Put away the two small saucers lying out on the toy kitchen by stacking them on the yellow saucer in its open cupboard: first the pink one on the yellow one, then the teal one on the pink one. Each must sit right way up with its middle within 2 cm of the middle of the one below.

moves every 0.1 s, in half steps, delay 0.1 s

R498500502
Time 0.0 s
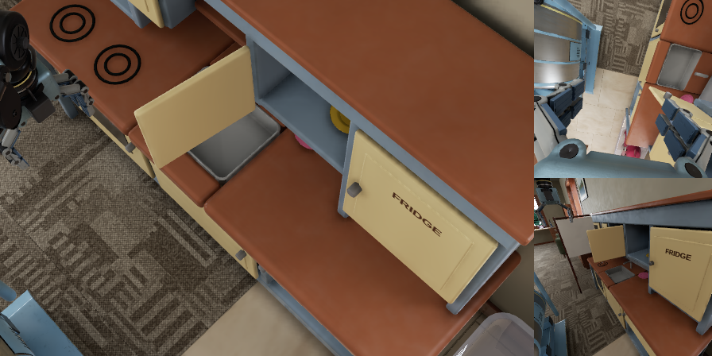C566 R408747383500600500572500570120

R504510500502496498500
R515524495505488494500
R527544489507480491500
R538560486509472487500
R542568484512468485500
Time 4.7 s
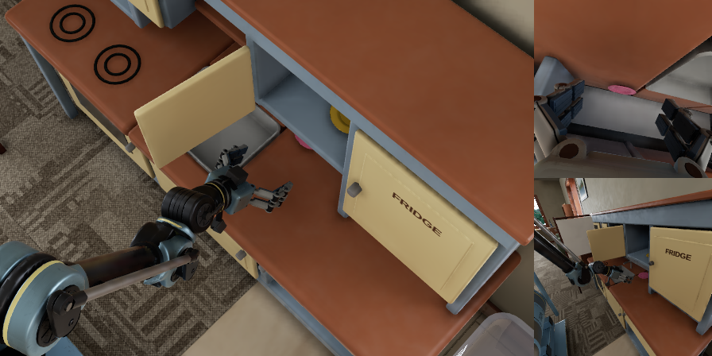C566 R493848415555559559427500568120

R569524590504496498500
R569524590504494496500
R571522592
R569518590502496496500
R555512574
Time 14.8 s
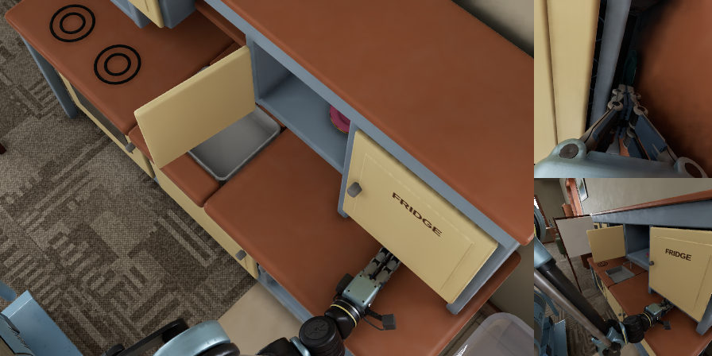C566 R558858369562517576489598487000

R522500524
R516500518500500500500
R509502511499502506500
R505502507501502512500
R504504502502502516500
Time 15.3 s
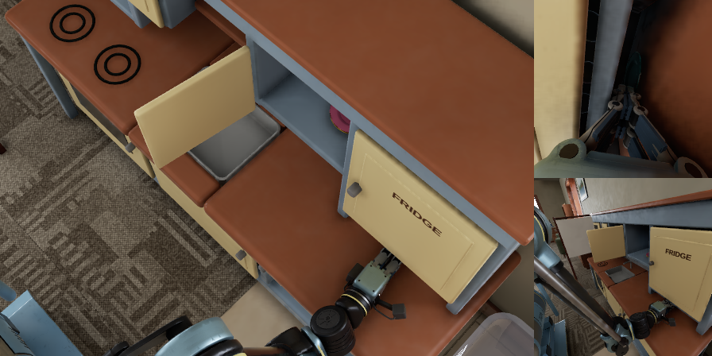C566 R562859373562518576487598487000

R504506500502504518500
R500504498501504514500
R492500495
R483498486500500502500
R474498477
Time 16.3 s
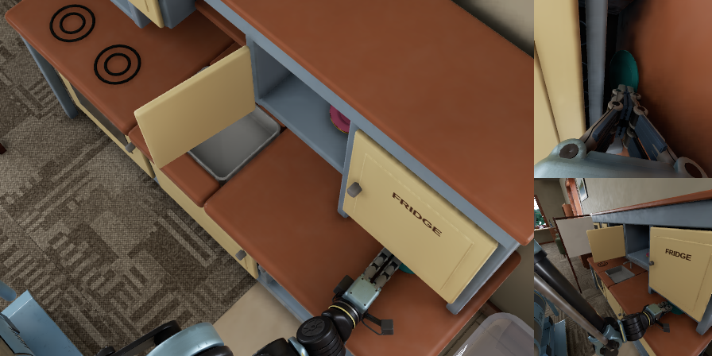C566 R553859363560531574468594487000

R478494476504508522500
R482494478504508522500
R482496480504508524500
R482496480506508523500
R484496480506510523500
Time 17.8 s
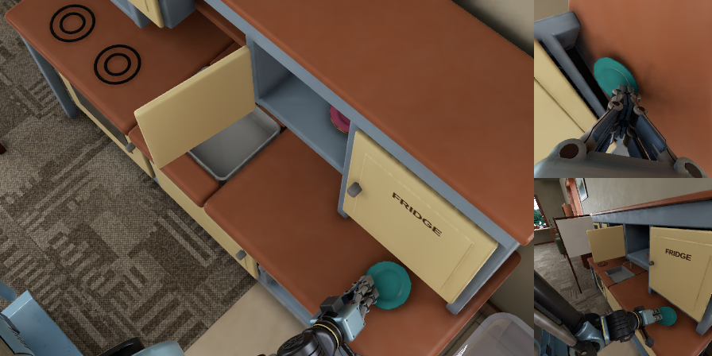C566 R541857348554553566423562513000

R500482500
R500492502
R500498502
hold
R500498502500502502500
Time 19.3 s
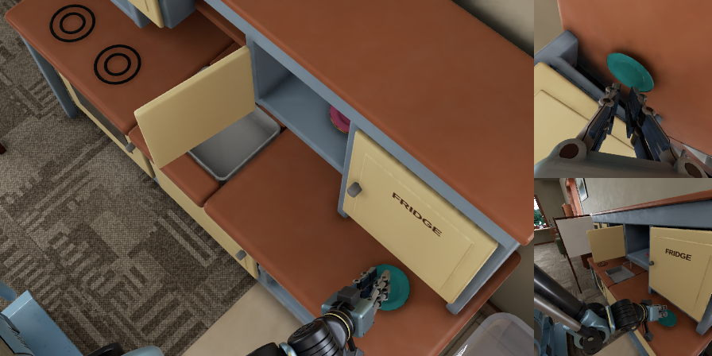C566 R546850349553557563415537538024

R508500505507510511500
R508500505507510511525
R508502505507510513500
R508502505507510513540
R510504505509512515532
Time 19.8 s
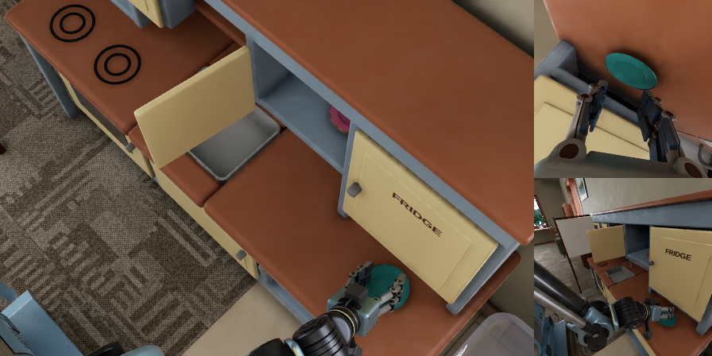C566 R548850350553559562416525548063

R510506505510514517540
R514510505512516519528
R513512507512518521500
R513512507510516519500
R508510505509512513500
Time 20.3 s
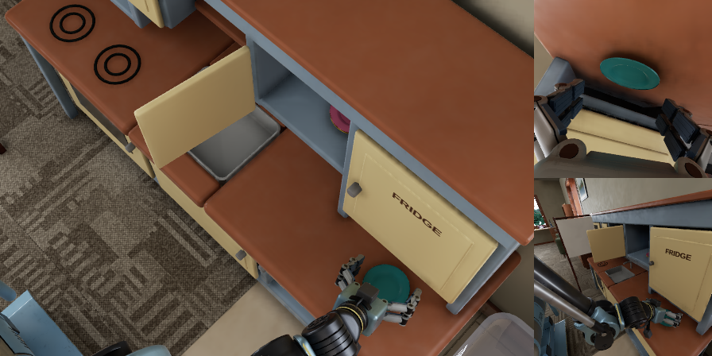C566 R552853352551561560421506561120

R504506502505508507500
hold
hold
hold
R504512504
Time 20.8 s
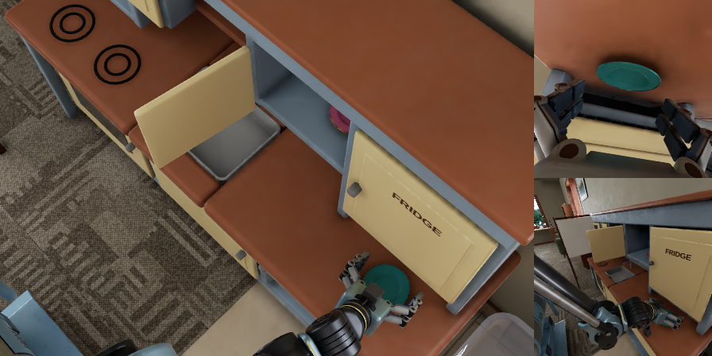C566 R553854352551561560424500565120

R505524507
R505526507
R502518504
R500510502
R500502502
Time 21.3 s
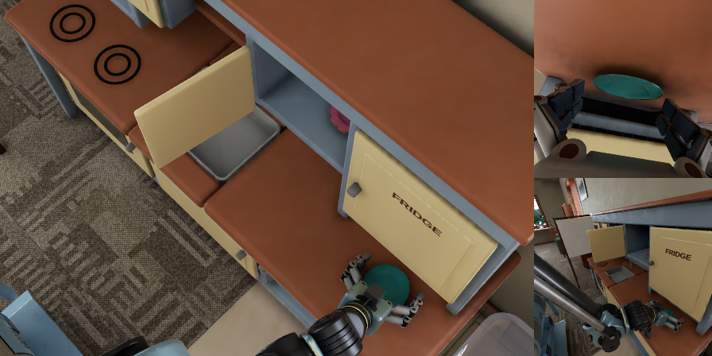C566 R554859353551561560424500565120

hold
R500498502500500500473
hold
hold
hold
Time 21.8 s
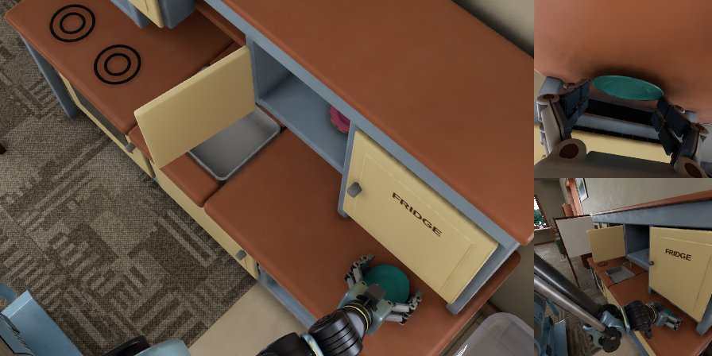C566 R554859353551561560424500565098

hold
hold
R496496502498500500492
R482480498498504500500
R464462498498508498500
R436446512498510496500
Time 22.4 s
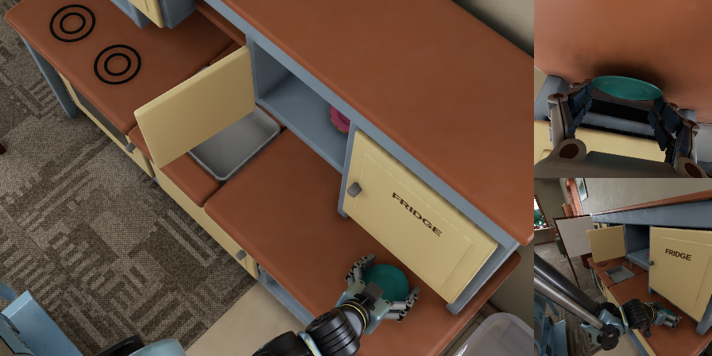C566 R551855353553562558425501567098

R419440530499512494500
R411438547498512496500
R414440555498510496500
R417440560498508496500
R419438562498508496500
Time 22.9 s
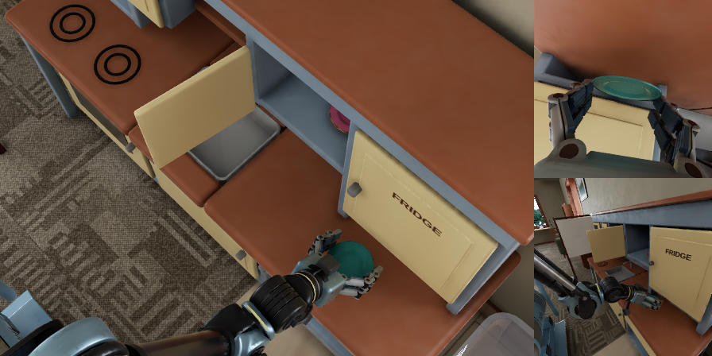C566 R530840364561560552432505574098

R425432565498508496500
R431430567498510496500
R439426568500510496500
R446422571500508496500
R456418574500508496500
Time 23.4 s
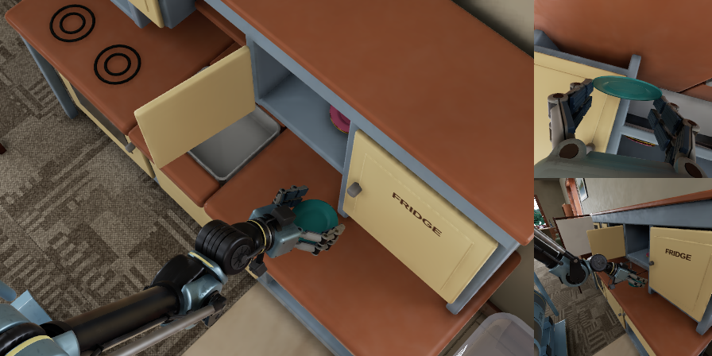C566 R513822381567559545439508579098

R466418577498508496500
R481418583498508496500
R499422586500506496500
R521430589500504496500
R541440589
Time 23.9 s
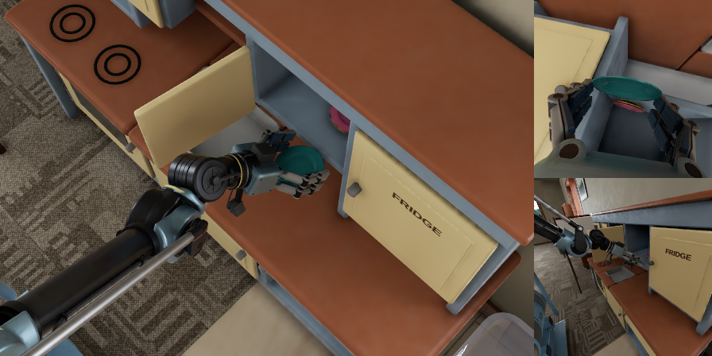C566 R510801401571558539445511583098

R561458591502498498500
R573476588502496500500
R584494583502494500500
R585506575502492500500
R574514558502492500500
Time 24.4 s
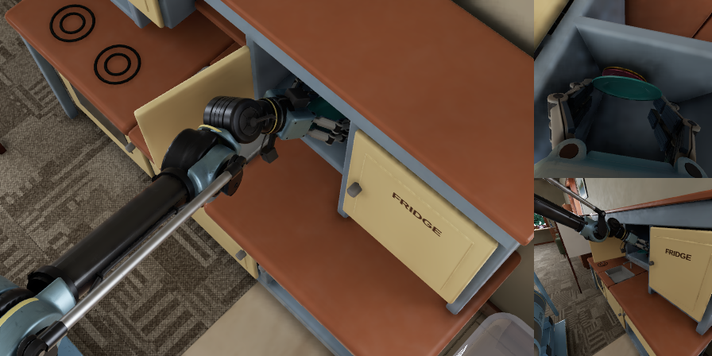C566 R528796423570559542443510581098

R556516542502494502500
R532510521
R513506507502498500500
hold
hold
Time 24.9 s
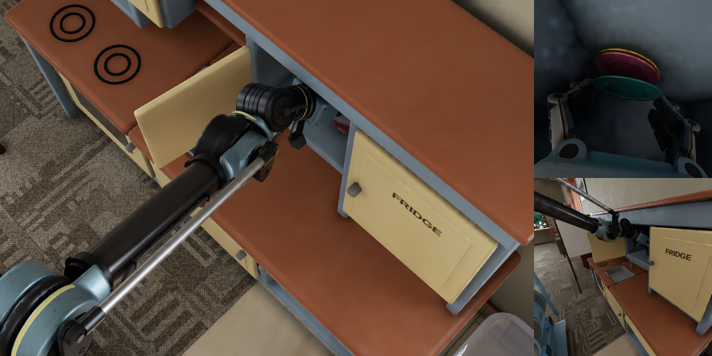C566 R536798428568559544440509580098

hold
hold
R500512500
R502522498
R502522498
R502514498500500500510
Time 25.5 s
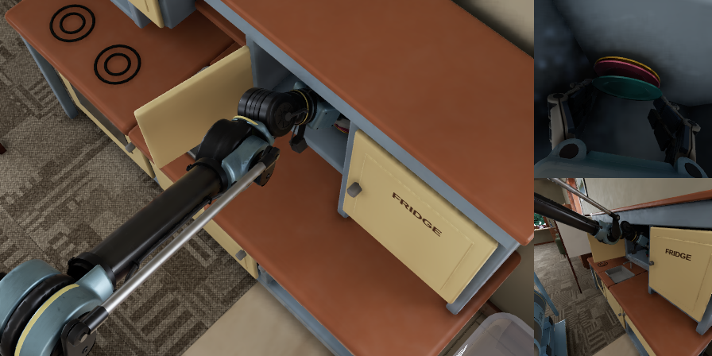C566 R537801428568558545440509580098

R500508500500500500506
hold
hold
R496498500
R483490488
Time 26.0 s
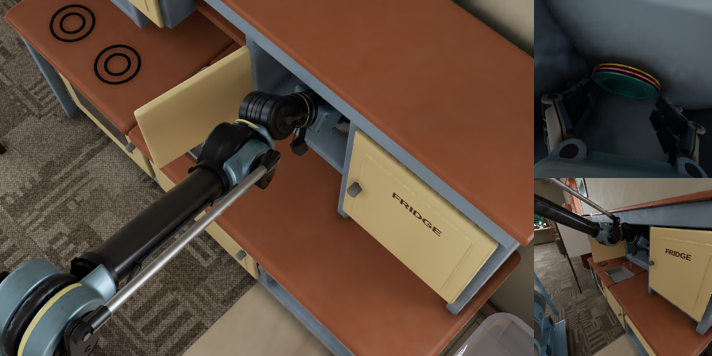C566 R537802428568558545440508580104

R466480474
R448482456
R435490443
R426494434
R423496430
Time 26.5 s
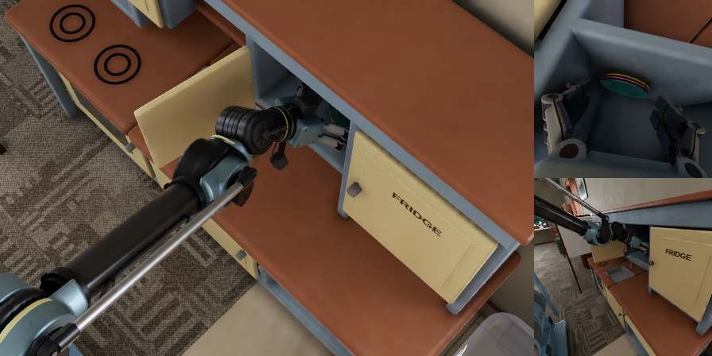C566 R523799416568558545440508580104

R423496428
R423496428498500502516
R421496430
R422496434
R435494445
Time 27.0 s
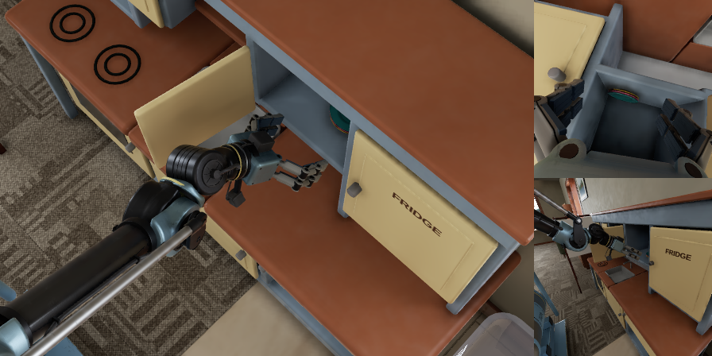C566 R503798397568558545440509579120

R452496461
R472498481
hold
hold
hold
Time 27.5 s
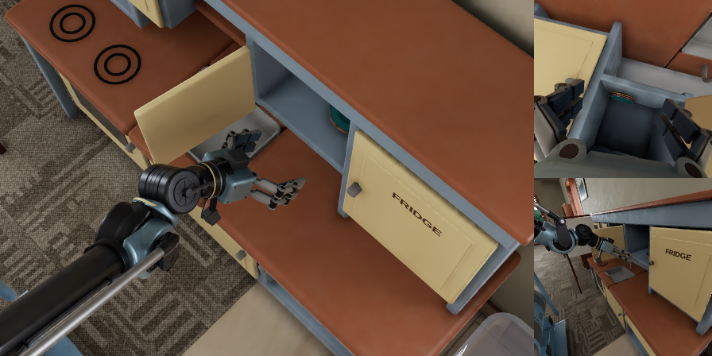C566 R497798392567559545440509579120

hold
hold
hold
hold
hold
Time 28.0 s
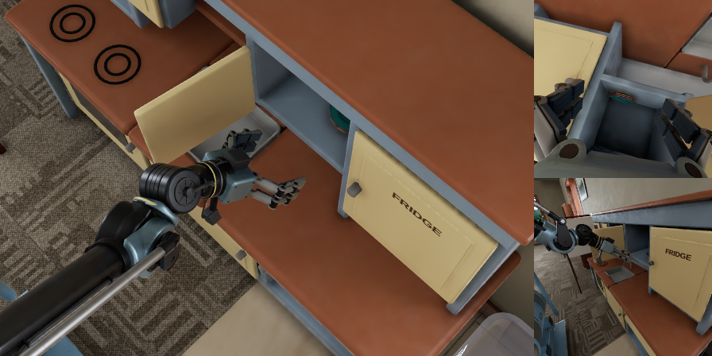C566 R497798392567559545440509580120

hold
hold
hold
hold
hold
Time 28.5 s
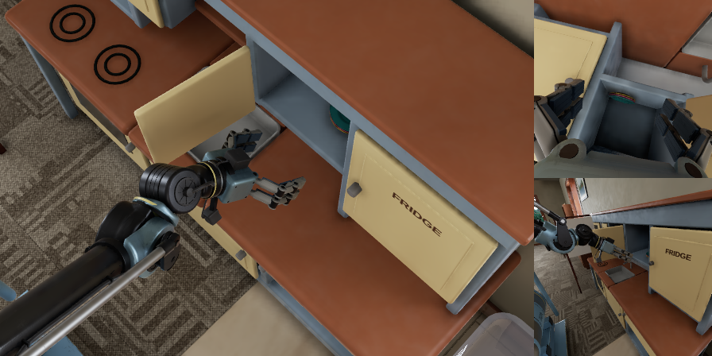C566 R497798392567559545440509580120

done
